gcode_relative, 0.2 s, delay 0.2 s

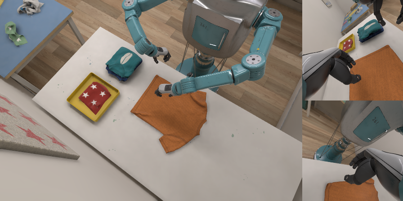R 400 -162 166, 7 4 -100, -82 57 -3, 34, tips 15 23 124, 21 71 125, 4 71 125. L 577 -18 179, 0 0 -100, -36 93 0, 35, tips 15 -22 124, 21 -72 125, 4 -72 125. Base. Camera 935 183 1196, -26 -23 -94, -56 83 -5

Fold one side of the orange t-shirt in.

T1 G91 G1 X3.9 Y-2.6 Z-3.5 A0.3 B1.0 C-7.3 S33.3
T2 G91 G1 X0.0 Y0.0 Z0.0 A0.0 B0.0 C0.0 S35.7
